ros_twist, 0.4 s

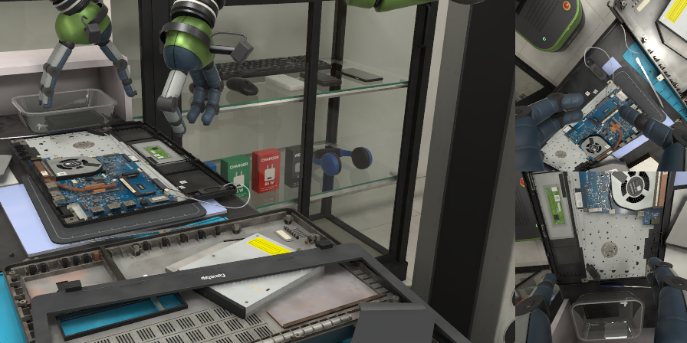R 629 -261 99, 0 0 -100, 100 0 0, 126, tips 0 -75 146, 12 74 147, -12 74 147. L 573 23 108, 1 0 -100, 78 63 0, 44, tips 0 31 130, 12 -30 131, -12 -30 131. Camera 932 788 378, -49 -79 -37, -86 51 3

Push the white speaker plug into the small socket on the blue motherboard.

right_twist: {linear: {x: 0.000, y: 0.000, z: 0.000}, angular: {x: 0.00, y: 0.00, z: 0.00}}
right_gripper: {position: 0.126}
right_thumb: {thumb_x: 0.000, thumb_y: 0.000, thumb_z: 0.000}
right_index: {index_x: 0.000, index_y: 0.000, index_z: 0.000}
right_middle: {middle_x: 0.000, middle_y: 0.000, middle_z: 0.000}
left_twist: {linear: {x: -0.050, y: 0.010, z: 0.035}, angular: {x: 0.00, y: 0.00, z: 0.00}}
left_gripper: {position: 0.060}
left_thumb: {thumb_x: 0.000, thumb_y: 0.009, thumb_z: 0.009}
left_index: {index_x: 0.000, index_y: -0.009, index_z: 0.009}
left_middle: {middle_x: 0.000, middle_y: -0.010, middle_z: 0.009}
